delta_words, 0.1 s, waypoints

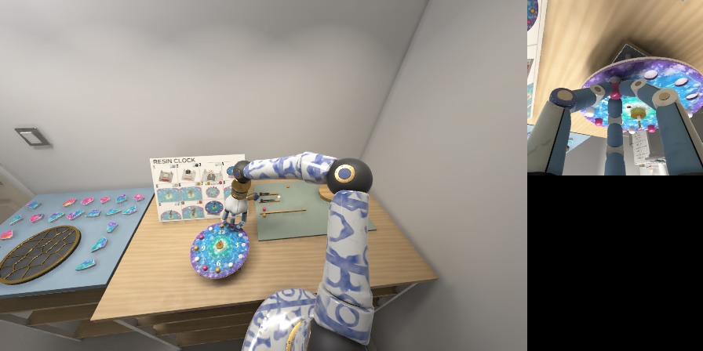R -127 609 426, -24 96 -17, 14 -14 -98, 10, tips 0 -12 146, 12 7 146, -12 7 146. Base. Camera 704, 0 64 77, 100 0 0

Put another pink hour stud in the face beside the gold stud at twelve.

R right 1 down 7 away 1 tipaway 0 close 10t500509496i487493492m513493493 B500500500
